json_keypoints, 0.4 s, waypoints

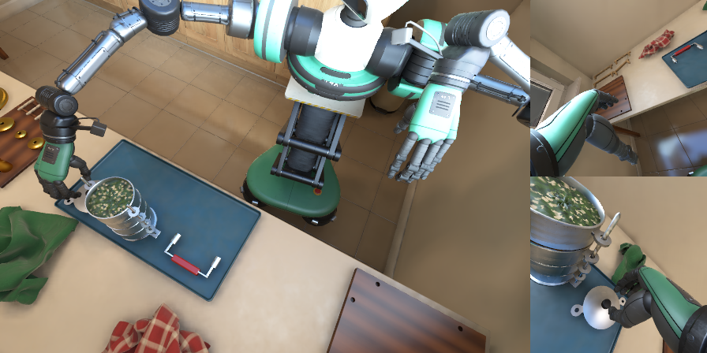R 630 -545 78, 0 1 -100, 100 -2 0, 30, tips 15 25 124, 21 69 125, 4 72 125, -12 74 121, -28 76 109. L 416 152 299, 0 0 -100, -100 0 0, 96, tips 15 12 123, 21 -106 124, 4 -106 125, -13 -107 122, -28 -104 102. Base. Camera 794 -42 710, -48 -8 -87, -30 95 7
{"right": {"points": [629.8, -546.2, 197.6, 604.7, -544.8, 77.6, 655.1, -546.0, 77.7], "thumb": [15.4, 25.3, 123.6], "index": [20.8, 69.2, 125.0], "middle": [4.2, 72.2, 124.8], "ring": [-12.3, 74.1, 121.5], "little": [-28.0, 76.3, 109.1]}, "left": {"points": [415.9, 152.1, 418.8, 357.9, 152.0, 298.7, 473.9, 151.9, 298.8], "thumb": [15.1, 12.0, 123.1], "index": [21.1, -105.7, 124.2], "middle": [4.0, -106.2, 125.3], "ring": [-12.5, -106.9, 121.6], "little": [-28.1, -104.4, 102.2]}, "base": [0.0, 0.0, 0.000]}

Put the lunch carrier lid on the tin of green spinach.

{"right": {"points": [629.7, -545.9, 189.8, 601.3, -544.5, 69.8, 658.4, -545.8, 69.9], "thumb": [14.9, 21.5, 124.1], "index": [20.8, 71.6, 125.3], "middle": [4.2, 71.7, 125.4], "ring": [-12.3, 72.5, 121.5], "little": [-28.0, 74.7, 109.1]}, "left": {"points": [415.8, 152.3, 418.9, 357.9, 152.2, 298.9, 473.9, 152.1, 298.9]}}
